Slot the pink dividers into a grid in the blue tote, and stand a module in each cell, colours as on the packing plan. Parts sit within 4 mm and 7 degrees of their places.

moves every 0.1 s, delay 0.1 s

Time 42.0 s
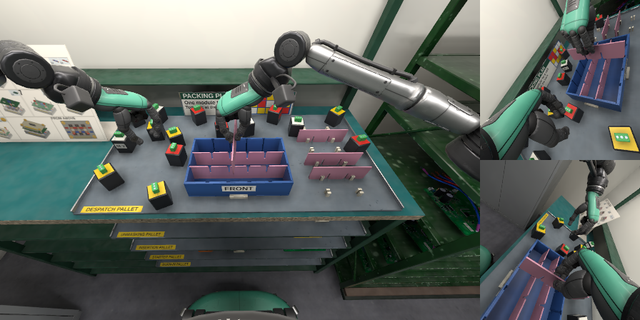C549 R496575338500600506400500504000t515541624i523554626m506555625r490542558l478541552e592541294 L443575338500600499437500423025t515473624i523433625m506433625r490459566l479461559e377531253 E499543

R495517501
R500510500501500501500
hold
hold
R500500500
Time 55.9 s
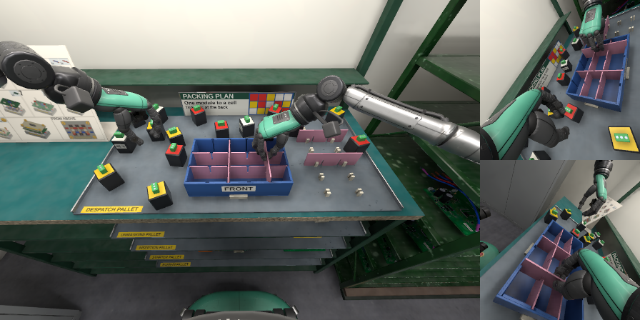C548 R519593340493600500400493505000t515540624i524553626m506555625r490542558l478541552e606549282 L443575338500600499437500423025t515473624i523433625m506433625r490459566l479461559e376531253 E499543

R500513499
R500506500
R500502500
hold
R500501500500500499500
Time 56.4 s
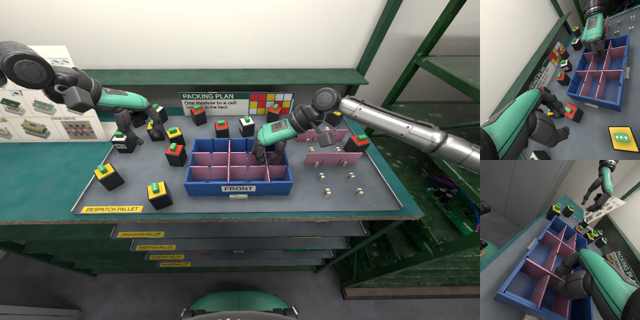C548 R519599340493600501400493505000t515540624i524553626m506554625r490542558l478541552e605552282 L443575338500600499437500423025t515473624i523433625m506433625r490459566l479461559e376531254 E499543

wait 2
Rt501506498i499497499m500498499
R500500500t500502500i500499500m500499500
R500499500t500499500i500501500m500501500
R501498500t500499500i500501500m500502500
R501494500t500498500i500502500m500502500
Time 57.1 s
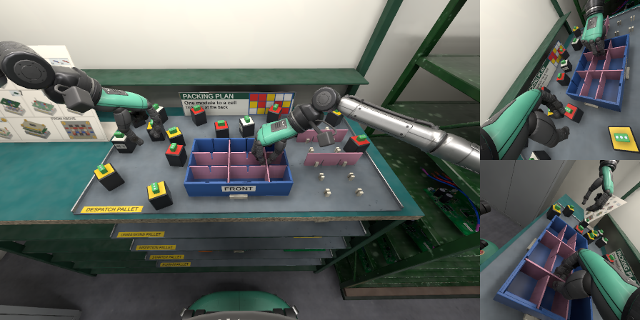C548 R519598340494600500400494505001t515538625i524554626m506555625r490542558l478541552e605551282 L443575338500600499437500423025t515473624i523433625m506433625r490459566l479461559e376531253 E499543

R500487500t500498500i500503500m500503500
R500477500t500495500i500507500m500506500r500500501l500499501e502489502
R500470500500501500500t500492500i500510500m500508500r500499504l501499504e503486502
R504462500500504500500r500499505l500500503e505484500
R509458501500508500500r500500504l500500503
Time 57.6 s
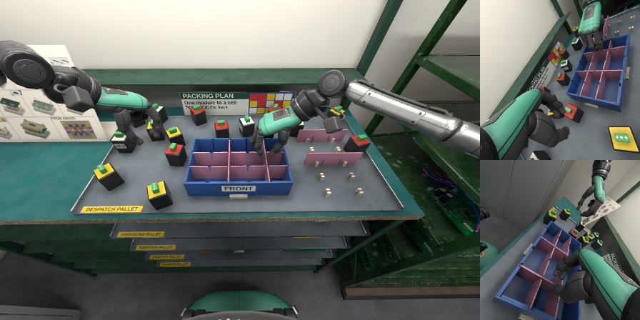C548 R519588340494600501400494506015t515532625i524562626m506563625r490541560l478540555e606547282 L443575338500600499437500423025t515473624i523433625m506433625r490459566l479461559e376531253 E499543

R522468503500517500500i500501500r500500502
R532484504500525500500r500500502l500500502
R539495504500530500500
R539499504500532500500r500500502
R539500504500532500500r500499501l501500501
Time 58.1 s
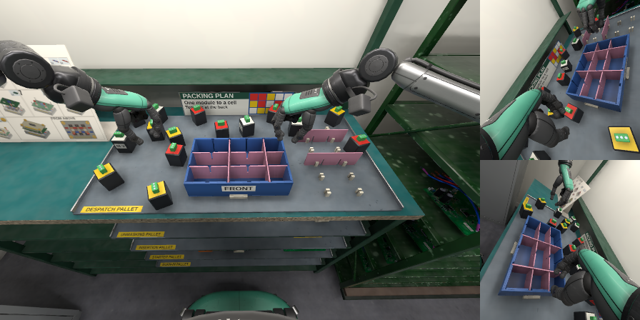C548 R534577342494600503410493544021t515529625i524565626m506565625r490541564l478541557e615541273 L443575338500600499437500423025t515473624i523433625m506433625r490459566l479461559e376531253 E499543

R538500505500531500500r500499501
R539500505500531500500r500499501
R539500505500532500500l500499501
R539500504500532500500
R538501504500532500500
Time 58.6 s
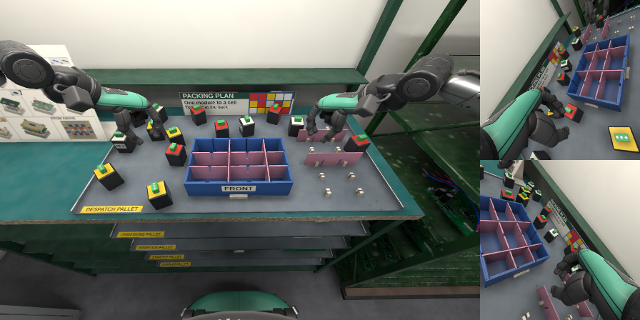C548 R554577344496600506449493586021t515529625i524565626m506565625r490540566l478540559e624537258 L443575338500600499437500423025t515473624i523433625m506433625r490459566l479461559e376531253 E499543

R538504505500532499500
R536508505500530499500
R527517503500522500500
R516526502500513500500
R507527501500506499500
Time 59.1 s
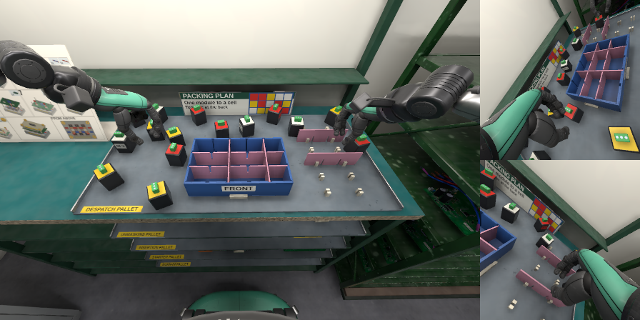C548 R572582347499600507495493600021t515529625i524565626m506565625r490540566l478540559e627536251 L443575338500600499437500423025t515473624i523433625m506433625r490459566l479461559e376531253 E499543

R501520500
R499510500
R499504499500500500500
hold
hold
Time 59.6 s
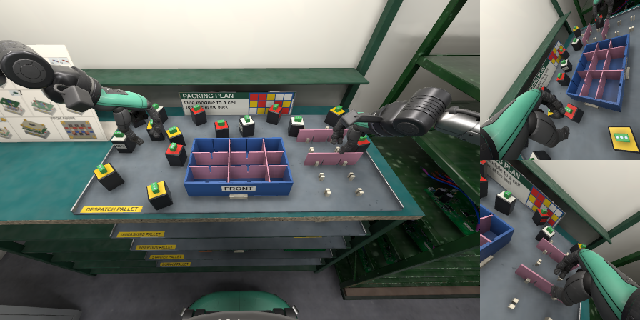C548 R572590347500600507498493600021t515529625i524565626m506565625r490540566l478540559e626538251 L443575338500600499437500423025t515473624i523433625m506433625r490459566l479461559e376531253 E499543

hold
R500507500
R500514500e500499501
R499518500
R500517500t500504500i500496500m500497500
R500516499t500506500i500494500m500495500
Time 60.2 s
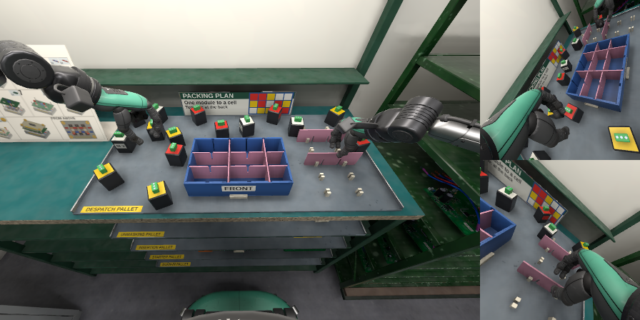C548 R572594347500600507498493600021t515529625i524565626m506565625r490540566l478540559e626538252 L443575338500600499437500423025t515473624i523433625m506433625r490459566l479461559e376531253 E499543

R500511500t500506500i500494500m500495500
R500506500t500506500i500493500m500495500
Rt500506500i500493500m500495500
Rt500506500i500493500m500495500
Rt500506500i500494500m500495500
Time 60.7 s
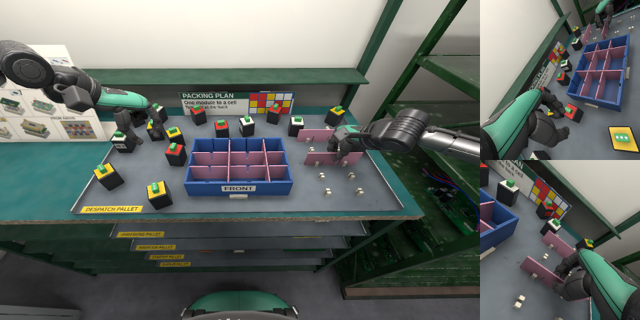C548 R572600347499600507498493600005t515537625i524556626m506558625r490540566l478540559e626540252 L443575338500600499437500423025t515473624i523433625m506433625r490459566l479461559e376531253 E499543

Rt500502499i500497499m500495500
Rt500505498i499495498m500499499
Rt501510496i499495498m500498498r500500498l501500499
Rt501516495i499495498m500498498r500500497l501500497
R500496499t501517494i498495498m499496498
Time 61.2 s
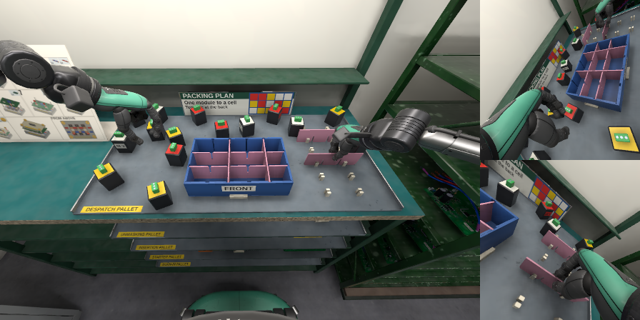C549 R572600347500600507498493600000t515538625i524551626m506553625r490540566l478540559e626539252 L443575338500600499437500423025t515473624i523433625m506433625r490459566l479461559e376531253 E499543

R500491499i498495498m499497499r500500497
R500484500t501515495r500500497l501501498
R500482500l501501498
R500487500m500497498r500500497l500501498
hold
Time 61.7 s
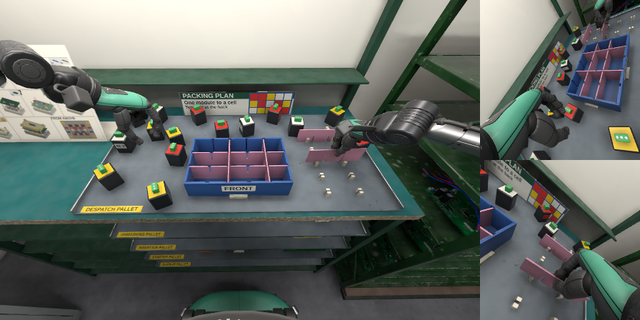C548 R572594347500600507498493600000t514539625i523551626m506553625r490540561l479540555e626538252 L443575338500600499437500423025t515473624i523433625m506433625r490459566l479461559e376531253 E499543

Rt503515495m500495497r500501497l500500498
hold
R499498500i500497499r500501498l500501498
R499489500t503513496i500498499m500496498r500501498
R499478500t503512496
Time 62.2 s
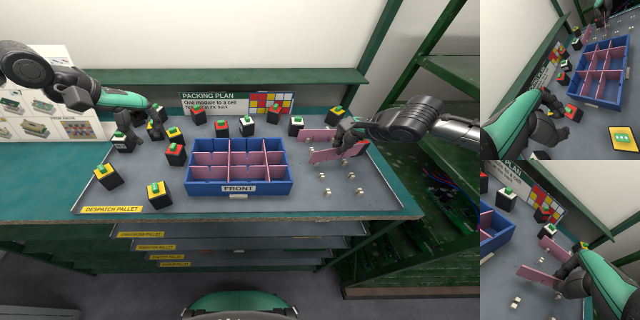C548 R572593347500600507498493600000t514539625i523550626m506554625r490541558l479541552e626538251 L443575338500600499437500423025t515473624i523433625m506433625r490459566l479461559e376531253 E499543

R499465500i500499499r499501499l500500499
R494457500500497500500t503511496r499502499
R479460498499491499500t503511497m500497499r499501500
R464470497499484499500l500500501
R453484496500480499500r500500501
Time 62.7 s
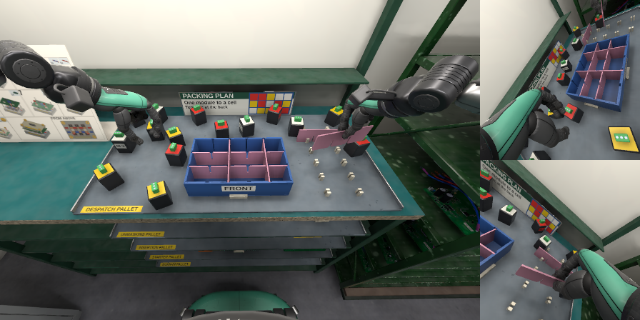C548 R569576346500600507493493599000t514538625i524550626m506554625r490542556l478542551e626536253 L443575338500600499437500423025t515473624i523433625m506433625r490459566l479461559e376531253 E499543

R448494496500478499500i499500500m499496498l501500501e490500525
R446499496500477499500
R447499496500477499500t503510497
R447500495500477499500i500498499
R447500495500477499500
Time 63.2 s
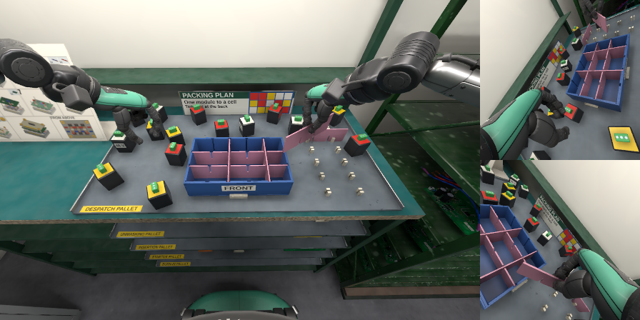C549 R542571344500600507455494589000t514539625i524552626m506554625r490542557l478542552e620536266 L443575338500600499437500423025t515473624i523433625m506433625r490459566l479461559e376531253 E499543

R447500495500477499500
R447500496501477500500
R447499496501477500500e472502529
R447499495501477500500e470500528
R447499495501477499500
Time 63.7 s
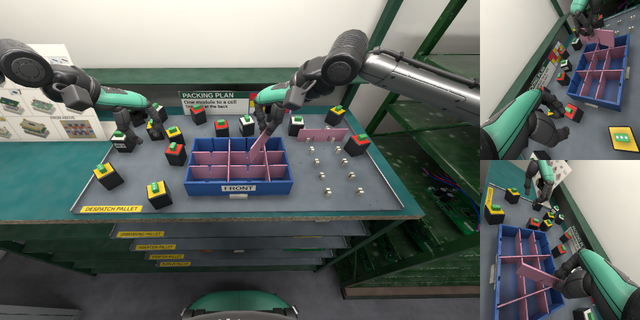C549 R514572341499600507422495562000t515539625i524551626m506554625r490542557l479542552e607539283 L443575338500600499437500423025t515473624i523433625m506433625r490459566l479461559e376531253 E499543

R447501495501477499500
R447499495501478500500
R450501495501479500500
R460508496501482500500
R472516497501487500500
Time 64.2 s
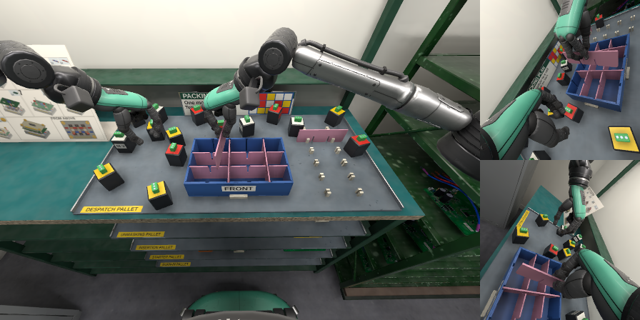C549 R486572339498600508403496526000t515539625i524551626m506554625r490542557l479542552e587540297 L443575338500600499437500423025t515473624i523433625m506433625r490459566l479461559e376531253 E499543

R485520498501493501500e489507503
R495518499
R500510499
R500503499
hold
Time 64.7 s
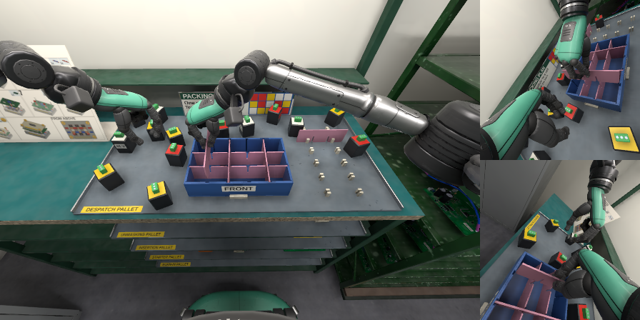C548 R478580338497600509401495513000t515539625i524551626m506554625r490542557l479542552e580544299 L443575338500600499437500423025t515473624i523433625m506433625r490459566l479461559e376531253 E499543

hold
hold
hold
R501501500500501500500
R501503499500502499500
R500506499
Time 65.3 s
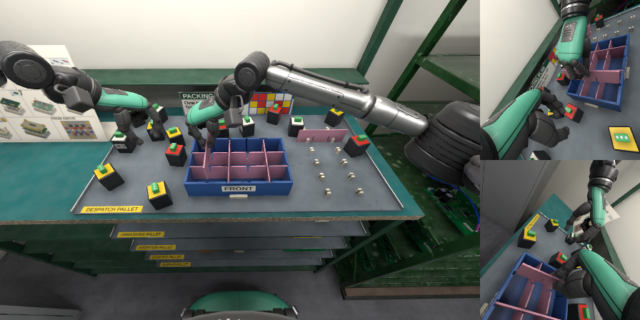C548 R478580338497600509401495514000t515539625i524551626m506554625r490542557l479542552e581544299 L443575338500600499437500423025t515473624i523433625m506433625r490459566l479461559e376531253 E499543

R500507499
R500508500501500500500
R500506500
R500504499
R500503498498500500500
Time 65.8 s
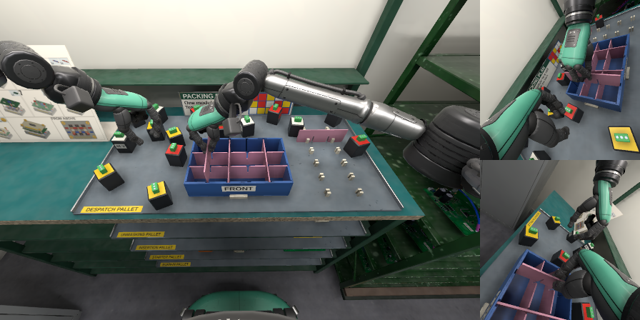C548 R478584338498599510401496515000t515539625i524551626m506554625r490542557l479542552e581545298 L443575338500600499437500423025t515473624i523433625m506433625r490459566l479461559e376531253 E499543

R500504500496500500500
R500505502496500500500
R500506502496500500500
R500506501496500500500
R500504501
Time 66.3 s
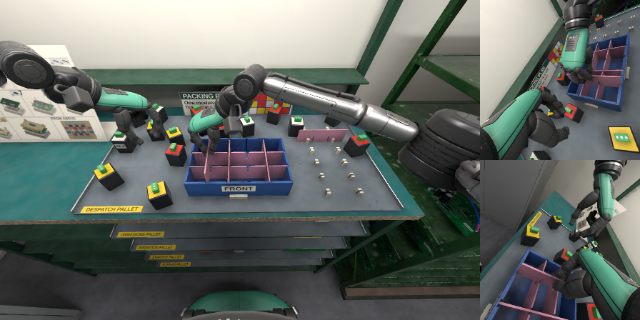C548 R478587338498600503401497516000t515539625i524551626m506554625r490542557l479542552e580547299 L443575338500600499437500423025t515473624i523433625m506433625r490459566l479461559e376531253 E499543

hold
hold
hold
R501508500
R500517500499500500500
R500522501
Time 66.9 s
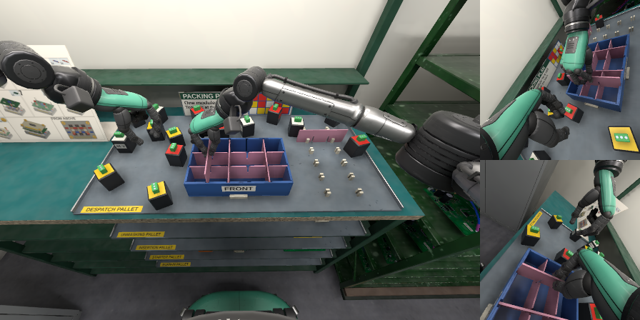C548 R478589338498600502401497515000t515539625i524551626m506554625r490542557l479542552e579548299 L443575338500600499437500423025t515473624i523433625m506433625r490459566l479461559e376531253 E499543

R500520501499500501500
R500516500
R500512499
R500506499
hold
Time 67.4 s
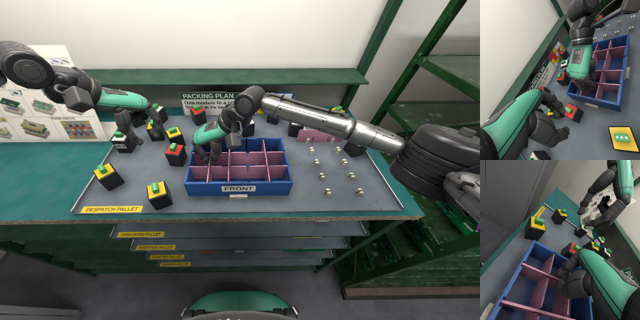C548 R478598339497600501401497516000t515539625i524551626m506554625r490542557l479542552e578553297 L443575338500600499437500423025t515473624i523433625m506433625r490459566l479461559e376531253 E499543

R500501500
hold
Rt503508497i500501500r500500501 L500500498500501500500
R500500500t501503499i500499500m500499499r500500501 L502502489500506500500
Rt500499500i500501500m500501500r500500499 L505505478500512500500
R500499500t500499500i500502500m500502500r500500499 L508508465500519500500
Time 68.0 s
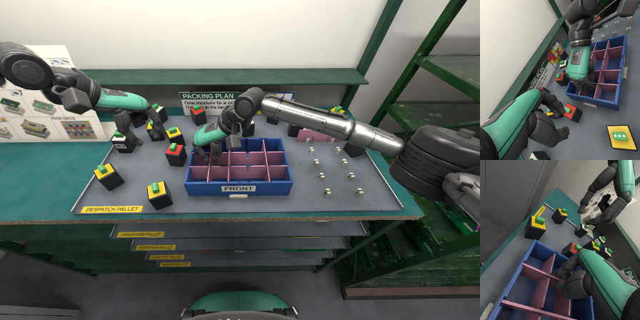C548 R478598339497600501401497516000t515538625i524551626m506554625r490542558l479542552e578553297 L443575336500600499434500425025t515473624i523433625m506433625r490459566l479461559e376531252 E499543

R500498500t500498500i500503501m500502500 L510509456500523500500
R500492500t500498500i501505501m500503500 L510510456499523500500
R500485500t500496499i501509500m500506500r500500501l500500501 L509511462499520500500
R500475500t501492499i500514500m500511500r500500502l500500503e501486504 L506514475499514500500
R502467501500501500500i499511500m500508501r500498506l500498505 L503516487500507500500
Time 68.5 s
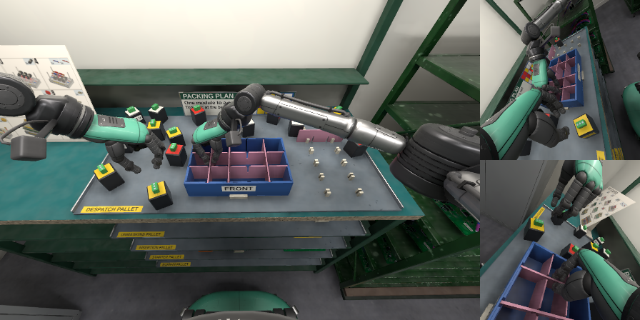C548 R478595339497600501401497516006t514535625i524554627m506558624r490542557l479542552e579552298 L448580317500600500412500453025t515473624i523433625m506433625r490459566l479461559e374532242 E499543

R507459503500503500500t501496500i500508499m500504501l500499503 L501511496
R516458506500507500500t500499500i500502499r500500504l500499502 L500504499
R531470511500513500500r500500502l500500502
R545487516500519500500r500500502 L501500499499500500500
R552498519500522500500r500500502e537495482 L501499500
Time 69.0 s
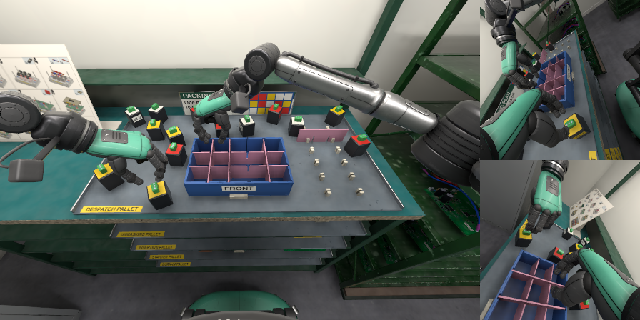C549 R485577341497600502403496526022t515528624i524565625m506565625r490541563l478540557e585543298 L449585313500600500409500459025t515473624i523433625m506433625r490459566l479461559e373533241 E499543

R553500520500522501500r500500502l501500501e536494480
R553500519500522501500
R552501519500522500500
R552500519500522500500l500499501
R552500519500522500500 L500500500
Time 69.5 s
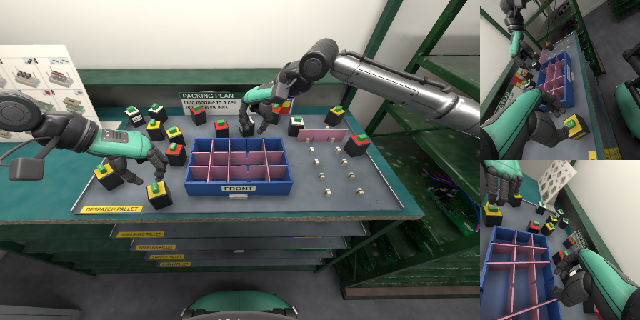C548 R513577352496600503421495562022t515528624i524565625m506565625r490541566l479540559e602541287 L449585313500600499409499459025t515473624i523433625m506433625r490459566l479461559e373533241 E499543

R552500519501522500500
R552500519501522500500e517494483
R552500519501523500500
R552500519500523500500
R552501519500522499500
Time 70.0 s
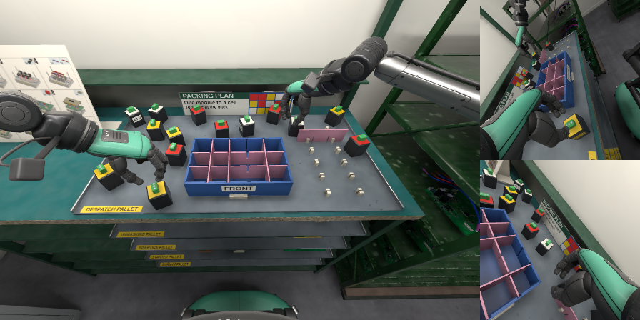C548 R540577362497600505452494588022t515528624i524565625m506565625r490541566l478539559e612539277 L449585313500600499409499459025t515473624i523433625m506433625r490459566l479461559e373533241 E499543

R552500519501522499500
R551502519501522500500
R548506517501520500500
R535518512501515499500e502501497
R520528507500509499500
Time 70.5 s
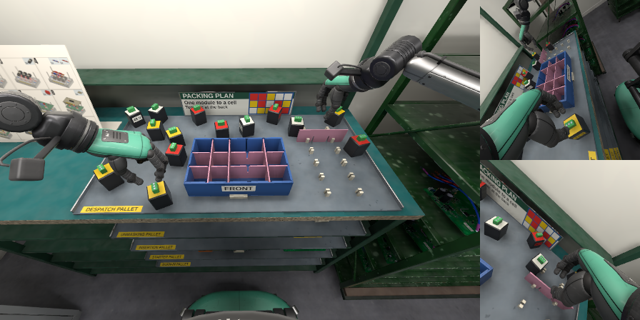C548 R567578372498600507490493599022t515528624i524565625m506565625r490541566l478539559e616539272 L449585313500600499409499459025t515473624i523433625m506433625r490459566l479461559e373533241 E499543

R508528503
R502522501500501500500
R499512500
R499504499
hold
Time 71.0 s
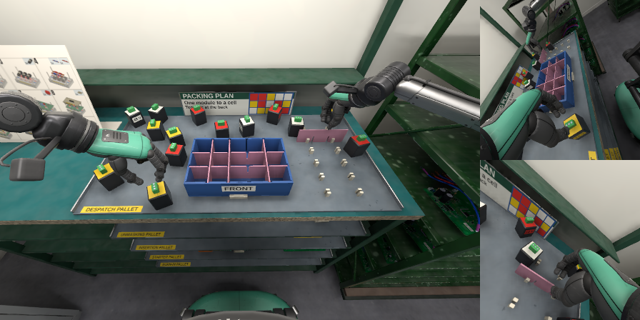C548 R572590374499600507498493600022t515528624i524565625m506565625r490541566l478539559e616542272 L449585313500600499409499459025t515473624i523433625m506433625r490459566l479461559e373533241 E499543

hold
hold
R499507500 L499507501501500500500
R499514500 L499514501
R499518500500500499500 L499518501
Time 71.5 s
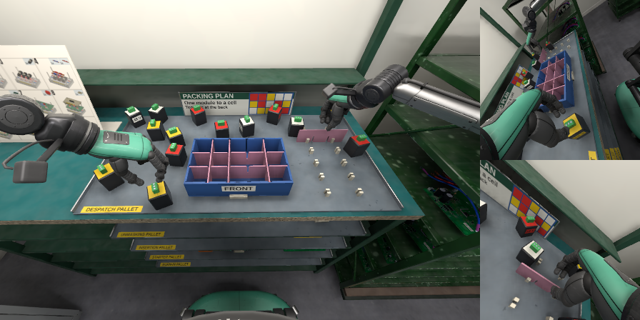C548 R572592374499600507498493600022t515528624i524565625m506565625r490541566l478539559e616542272 L448587313500600500409500459025t515473624i523433625m506433625r490459566l479461559e373533241 E499543

R500517500t500503500i500498500m500497500 L500517501t500497500i500503500m500503500
R500515500t500505500i500495500m500495500 L500515500t500494500i500505500m500505500
R500511500m500495500 L500511500i500505500m500505500
R500505500t500505500i500495500m500495500 L500506500t500495500i500505500m500506500
Rt500504500i500495500m500495500 Lt500495500i500505500m500505500
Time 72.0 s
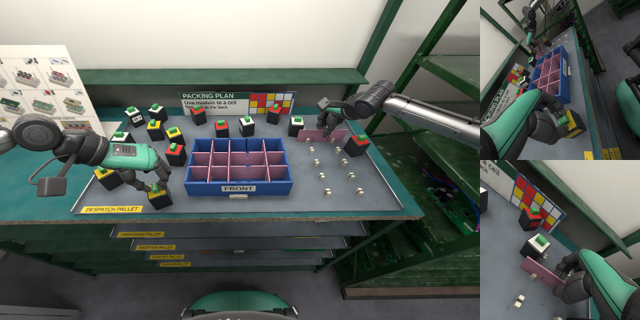C548 R572599374500600507498493600013t515533624i524560625m506561625r490541566l478539559e615545272 L448594314500600500409500459015t515468625i523438626m506438625r490459566l479461559e373534242 E499543

R500500500t500504500i500495500m500495500 Lt500495500i500505500m500506500
Rt500504500i500495500m500495500 Lt500499499i500501499m500501499
Rt500504500i500495500m500495500 Lt501490496i499504498m500505497r500500499l500500499
Rt500504500i500495500m500495500 Lt502482493i499508497m499508496r500500497l501500497
Rt500501499i500499499m500499499 L500496500t503477491i498511496m499511495
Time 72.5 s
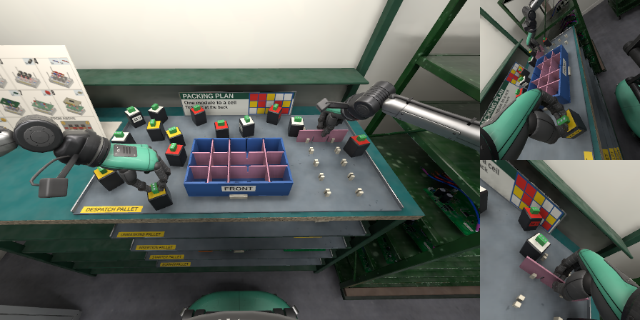C548 R572600374500600507498493600001t515538625i524554626m506554626r490541566l478539559e615545272 L448595314500600500409500459010t515466624i523440625m507441625r490459565l478461559e373534242 E499543

R500499499t501510496i498496498m500496497r500500499l501500499 L500492500t502478492r500500497
R500495499t502518492i497493496m499493495r500500497l501500497 L500488500i498511496r500500497l501500498
R500490500t503523491i497490496m499490495 L500486500l500500498
R500485500m499490495r500500497 L500490499r500500497l500500498
R500483500t503520492r500500497l501501497 L500495499r500500497l500500498
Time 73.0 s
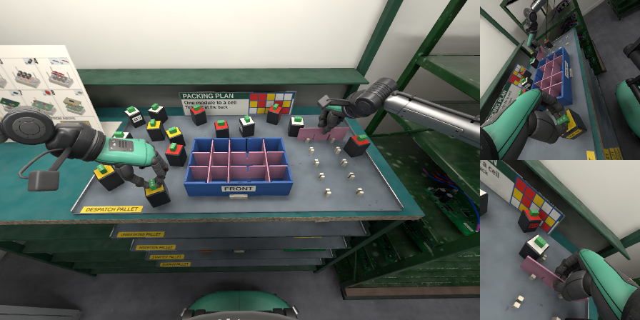C548 R572597374500600507498493600000t515540623i523553625m506553625r490541563l479539557e615545272 L448590314500600500409500459009t515465624i523441625m506441625r491460561l479461555e373534241 E499543

R500488500i498489495
R500495500r500500497 Lr499499497l500499498
Rr500500497l500500498
hold
Rt501520492r500501497l500500498 Lr500499499l500499499
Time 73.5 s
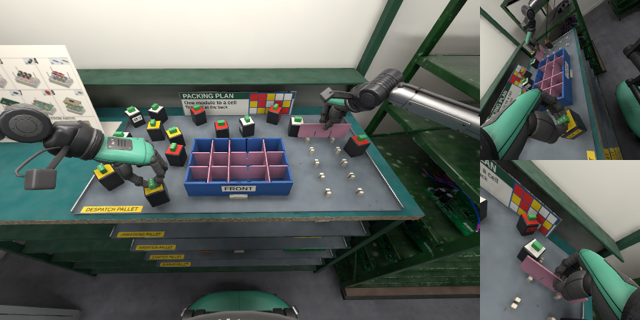C548 R572593374500600507498493600000t516540624i523553625m505553625r490540559l479540553e616543272 L448590314500600500409500459009t515465624i523441625m506441625r490459557l479460552e373534241 E499543

hold
R500496499t500516494i498491497m500492496l500501499
R500486499t500513495i499493498m500494497r499501499l500501499 Lr500498499l500499499
R500473499501499500500t500510496i499495498m500495497e502489500
R498460499500498500500t499508497m500496498l500501499
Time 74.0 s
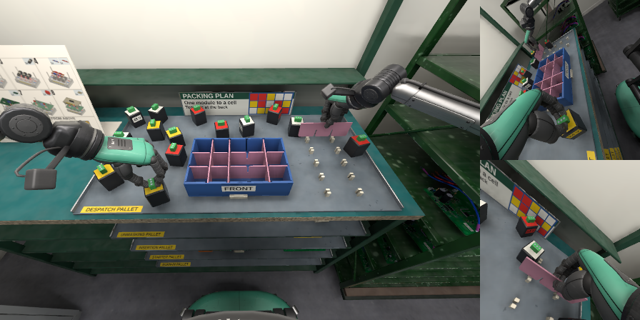C548 R572589374500600507498493600000t516540624i524553626m506553625r490542557l479541552e616543272 L448590314500600500409500459009t515465624i523441625m506441625r490457556l478459551e373534241 E499543

R491456495500493500500t499507497i499496498r500501499
R475463487500483500500t499507498m500497499
R463476480500474499500t499506498i499497499r500501499
R455488476501469499500
R453496475501467499500l500500501
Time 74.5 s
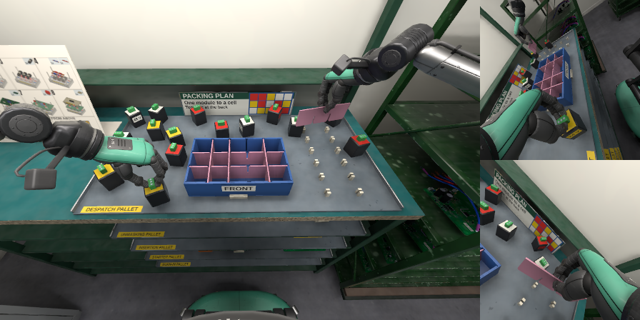C548 R561572368500600508471492595000t515539624i523553625m506553625r490543556l478542551e617538272 L448590314500600500409500459009t515465624i523441625m506441625r490457556l478458551e373534241 E499543

R452500474501467499500t499506498r500500501e497502504
R451501475501467500500i500497499e494501508
R451500474501466500500t499505498
R452500474501466500500
R452500474501466500500r500500501
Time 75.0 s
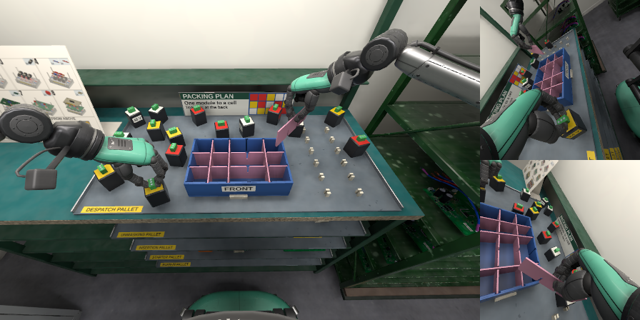C548 R535572355496599510421491561000t515539624i524553625m506553625r490543557l478542552e614539275 L448590314500600500409500459009t515465624i523441625m506441625r490457556l478458551e373534241 E499543

R452500475501467500500i499498499l501499501
R452500475501467501500
R456503476501469501500e477506521
R464510481501475501500
R475516487501482500500 L500499500
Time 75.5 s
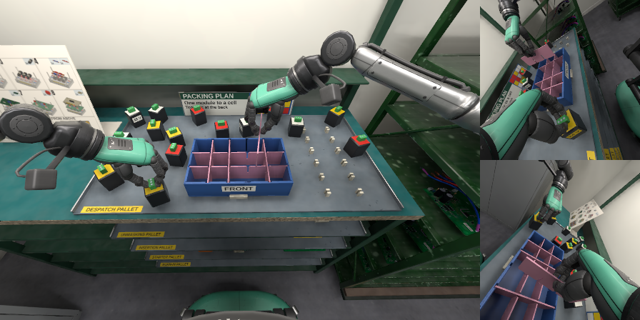C548 R511572341491599509401490508000t515539624i523553625m506553625r490543558l478541553e604542285 L448590314500600500409500459009t515465624i523441625m506441625r490457556l478458551e373534241 E499543

R487520492500490500500
R495517497
hold
R501502500500500501500
hold
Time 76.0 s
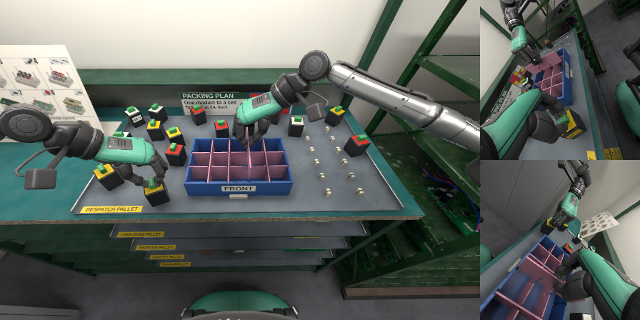C548 R506580339490599508401490495000t515539624i523553625m506553625r490543558l478541553e600546288 L448590314500600500409500459009t515465624i523441625m506441625r490457556l478458551e373534241 E499543

R500500500500500500500
hold
hold
R500499499501501499500
R500499498503502499500
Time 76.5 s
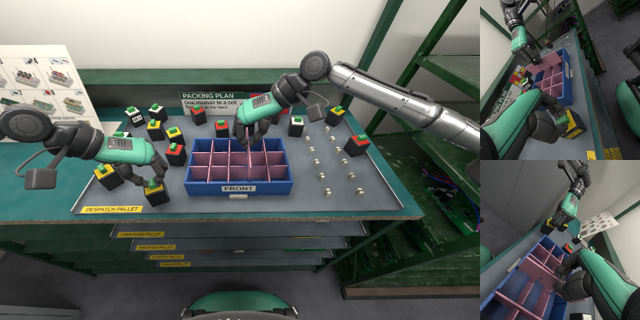C548 R506580339490599508401490495000t515539624i523553625m506553625r490543558l478541553e600546288 L448590314500600500409500459009t515465624i523441625m506441625r490457556l478458551e373534241 E499543

R500502498
R500506499
R500508499501500500500
R500507499
R500505499500500500500
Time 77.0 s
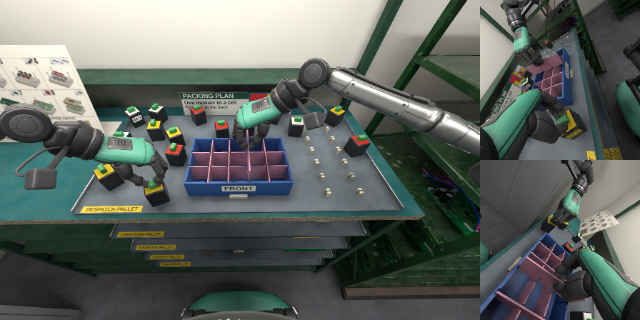C548 R506582338491599511400491497000t515539624i523553625m506553625r490543558l478541553e601547287 L448590314500600500409500459009t515465624i523441625m506441625r490457556l478458551e373534241 E499543

R500503499498500500500 Lt501479492
R500503500497500500500
R500504501496500500500
R500506502496500500500
R500507502496500500500
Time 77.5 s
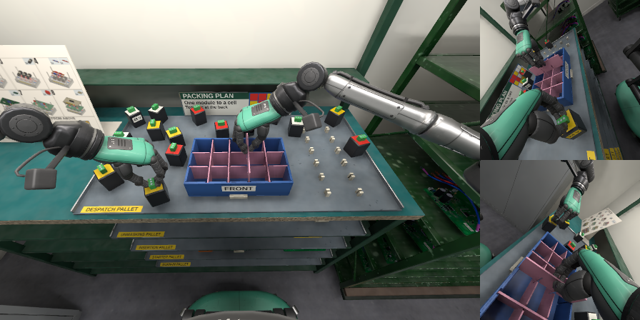C548 R505585338491599507400491497000t515539624i523553625m506553625r490543558l478541553e600548288 L448590314500600500409500459009t515465624i523441625m506441625r490457556l478458551e373534241 E499543

R501505501
hold
hold
hold
hold
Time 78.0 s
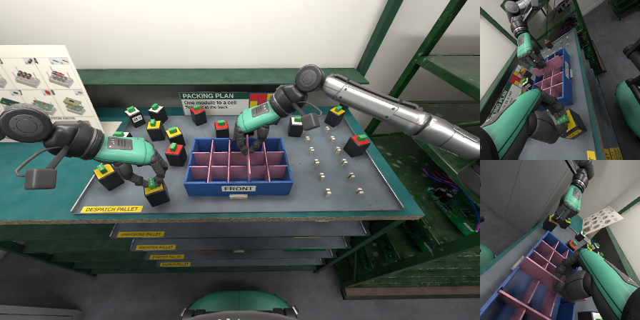C548 R506586339491599504400491497000t515539624i523553625m506553625r490543558l478541553e599549288 L448590314500600500409500459009t515465624i523441625m506441625r490457556l478458551e373534241 E499543

R499508500
R499517501
R500521501e498505500
R500520501
R500516501500500500500
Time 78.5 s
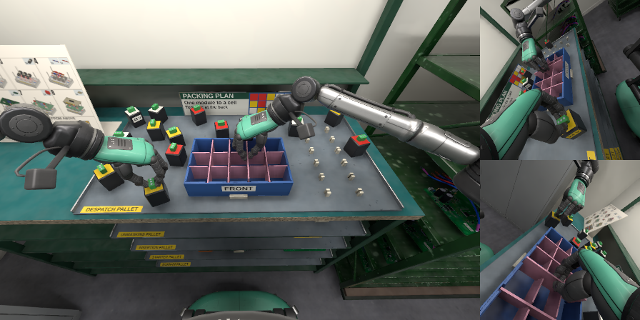C548 R505593339491600504400491497000t515539624i523553625m506553625r490543558l478541553e598551288 L448590314500600500409500459009t515465624i523441625m506441625r490457556l478458551e373534241 E499543

R500513500
R500506500
hold
hold
Rt498504499i500499500m500498499 L500490500
